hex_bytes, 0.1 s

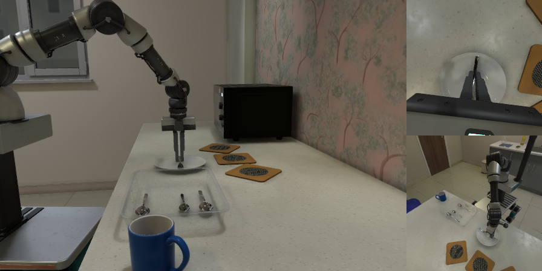R -100 322 1212, -1 100 7, 99 0 13, 8. Camera 349, 0 19 98, 100 2 0

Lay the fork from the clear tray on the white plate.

800800800800800800FFF
